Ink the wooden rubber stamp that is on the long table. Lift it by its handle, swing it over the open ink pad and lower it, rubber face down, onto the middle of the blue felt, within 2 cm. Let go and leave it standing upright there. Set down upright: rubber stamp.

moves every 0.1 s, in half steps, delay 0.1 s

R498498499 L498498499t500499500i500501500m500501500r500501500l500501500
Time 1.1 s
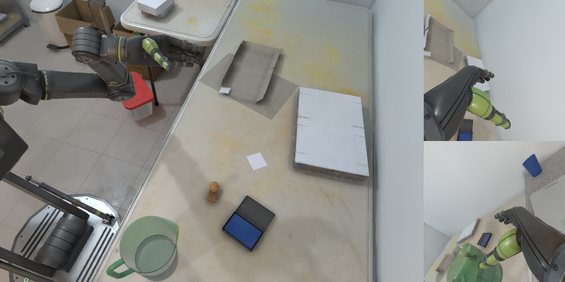C556 R456666241540512591592500460096t515488623i521606624m504606625r487607622l472604602e362698248 L485607377582501443445474421096t515512623i521394624m504394625r487393622l472396602e425668418

L502506495503504499500t500489501i500512501m500512500r500512500l500509505
L512520488504508500500i500507501l500508504
L522536484509514500500i500506501m500505500r500505500
L529550480513522499500t500498500i500501500m500499500r500503500l501503501
L528556482516526498500t500490501i500507500m500502500
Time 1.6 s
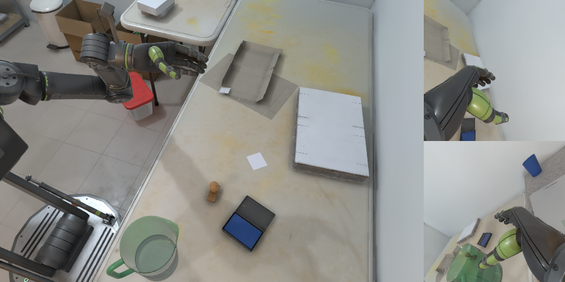C556 R457666241540512591592500460096t515488623i521606624m504606625r487607622l472604602e362698248 L489614374577503437439478424083t515501624i521403626m504404625r487403622l472406607e423672418

L526554485518528499500t500499500i500503500e457524534
R497498501 L525552489518528499500t500491501i500502501m500503500e462512538
L522548490518528499500t500504500i500498500
L520546489518530499500
L519544491518530499500
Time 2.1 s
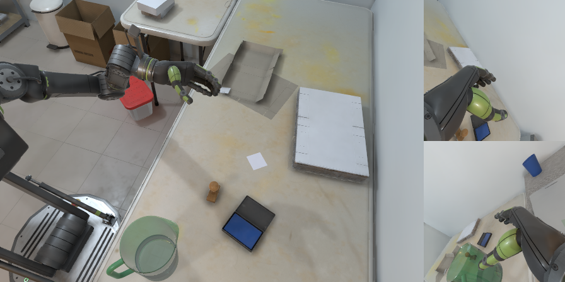C556 R456666242540512591592500460096t515488623i521606624m504606625r487607622l472604602e362698248 L495629370558514420421489440075t515496625i521407626m504406625r488405622l473408608e412677427

L518544493518528499500
L517542492516528498500
L516540489516528498500
L517540492518528499500
L517540492518526499500
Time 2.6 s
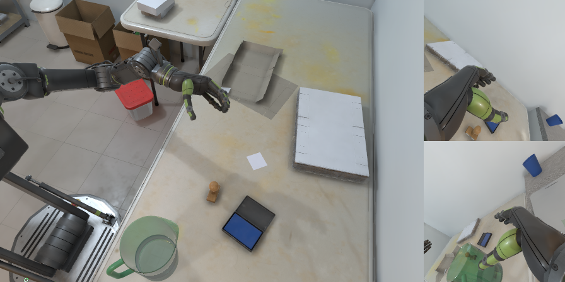C556 R456666242540512591592500460096t515488623i521606624m504606625r487607622l472604602e362698248 L500641367535527411407498463079t515500625i521406626m504406625r488406622l473408608e408675434

L515540491518528499500
L515540491518528499500
L515540491518528499500
L513542490518528499500
L514542489518528499500
